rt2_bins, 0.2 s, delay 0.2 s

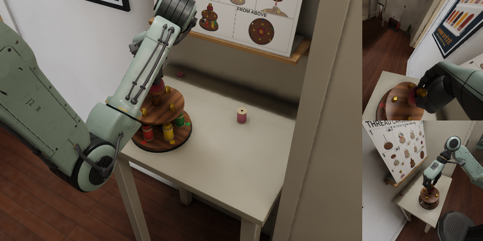R 477 201 208, -1 0 -100, 20 98 0, 22, tips 19 36 148, 30 77 149, 8 77 149, -13 49 75. Camera 41 -454 800, 44 56 -70, 74 -67 -8

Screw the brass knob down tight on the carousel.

0 127 128 128 130 128 71 239 128 128 128 128 128 128 128 128 128 128 129 127
